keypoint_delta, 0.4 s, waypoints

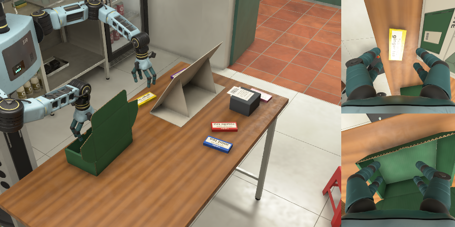R -358 1089 1289, 0 100 0, 73 0 68, 71, tips 19 -44 131, 19 44 131, -19 44 131, -19 -44 131. L -135 1087 1681, 5 100 -5, 76 -7 -65, 72, tips 19 44 131, 19 -44 131, -19 -43 131, -19 44 131. Base. Camera 1984, 0 61 79, 100 0 0

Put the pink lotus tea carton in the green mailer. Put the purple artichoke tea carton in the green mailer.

R500500501498500495504500502t500500500i500500500m500500500r500501500 L500500500504500497497501503t500500500i500501500m500500500r500500500 B512567486
